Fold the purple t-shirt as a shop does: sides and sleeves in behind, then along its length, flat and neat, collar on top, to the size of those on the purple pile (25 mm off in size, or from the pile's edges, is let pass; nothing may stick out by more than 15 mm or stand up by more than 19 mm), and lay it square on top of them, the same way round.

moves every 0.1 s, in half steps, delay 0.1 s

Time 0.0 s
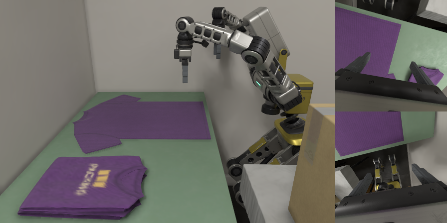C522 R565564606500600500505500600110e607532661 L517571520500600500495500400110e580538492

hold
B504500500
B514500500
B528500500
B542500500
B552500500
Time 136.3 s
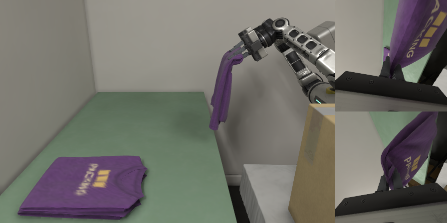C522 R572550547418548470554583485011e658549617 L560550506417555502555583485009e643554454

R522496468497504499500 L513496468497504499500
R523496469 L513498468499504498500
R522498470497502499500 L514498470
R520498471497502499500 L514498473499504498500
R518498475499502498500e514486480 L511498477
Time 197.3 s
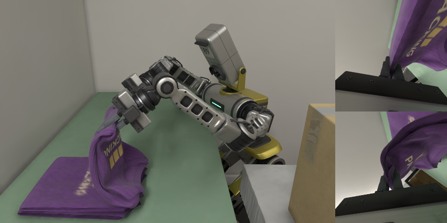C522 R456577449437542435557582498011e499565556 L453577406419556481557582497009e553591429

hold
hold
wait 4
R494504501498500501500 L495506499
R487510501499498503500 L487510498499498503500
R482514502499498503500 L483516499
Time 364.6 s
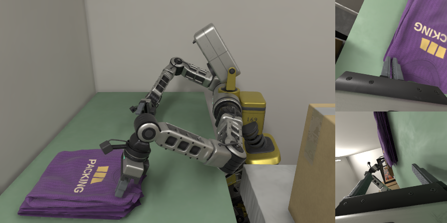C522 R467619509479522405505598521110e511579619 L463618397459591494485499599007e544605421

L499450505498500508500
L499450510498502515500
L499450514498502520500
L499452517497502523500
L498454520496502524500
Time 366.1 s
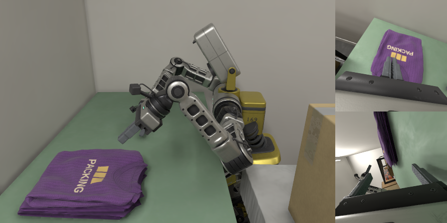C522 R467619509479522405505598521110e511579619 L465585414426567495493500600003e550606420

hold
hold
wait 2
L500498523500502500510
L502496546501504502523
L503494559500506500500
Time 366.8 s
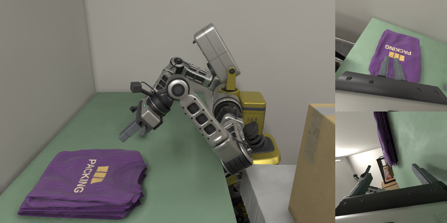C522 R467619509479522405505598521110e511579619 L465585417425566496494500600026e550606420

L504494561500506500516
L504492568500506500500
L505492570500506500518
L504492572500508500500
L505494574500508500518
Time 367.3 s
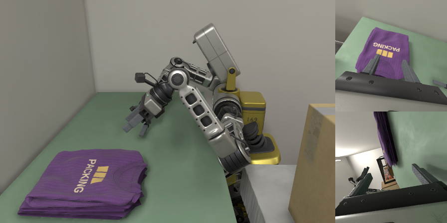C522 R467619509479522405505598521110e511579619 L466583435425566500499500600060e548605420

L505492574500508500500
L505492570500508500517
L504494568502508499500
L505494565502508499515
L506494560500506500500
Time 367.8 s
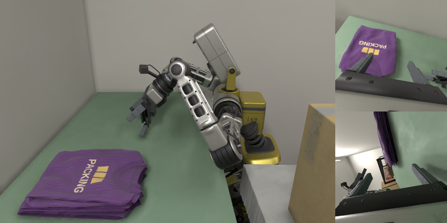C522 R467619509479522405505598521110e511579619 L467581454425566505507500600108e542602422

L505494551500506500500
L502496529
L499500510
hold
L500500500
R501500502 L501498502
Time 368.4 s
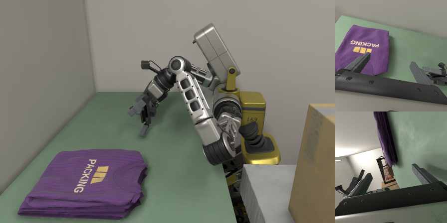C522 R467619509479522405505598521110e511579619 L468580463426566508510500600110e537600423

R505496511 L509496511499502503500
R508492521502502499500 L517494520501502506500
R511490529 L521490527501502509500
R513490532502502499500 L522490529500502507500
R512492535503504501500 L524490532500504507500
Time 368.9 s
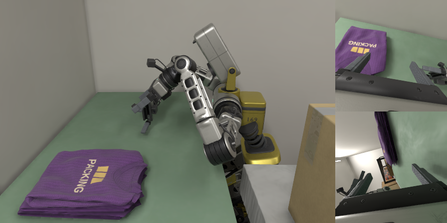C522 R469617515477523405506597522110e514577625 L472578468422562509511500599110e537600423

R514490534 L525490534502504508500
R515490533502502499500 L525488534502504508500
R514490534502502499500 L524490532500502507500e501488502
R512492530502502499500 L522490529500502507500e503488501
R510492524502502499500 L519492524501502506500e498494501
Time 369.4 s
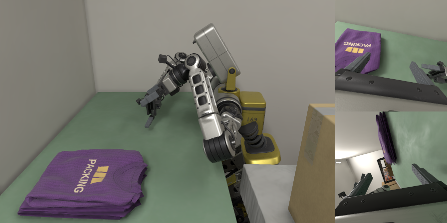C522 R472615524475524406506597523110e519574633 L479575477418556512514500599110e537598423

R506494513 L510498513
L503500505
hold
R500500500
hold
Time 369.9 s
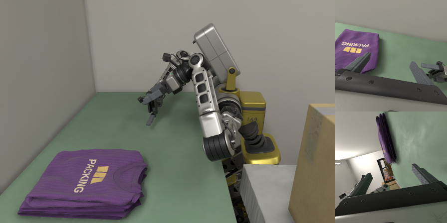C522 R473614525474525407507597524110e520572635 L481575479418555512515500599110e537597424

hold
hold
hold
hold
hold
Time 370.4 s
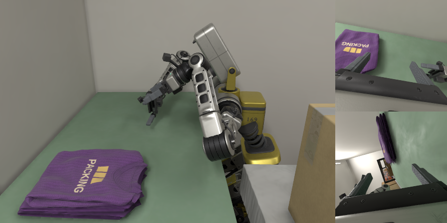C522 R473614525474525407507597524110e520572635 L481575479418555512515500599110e537597424

done
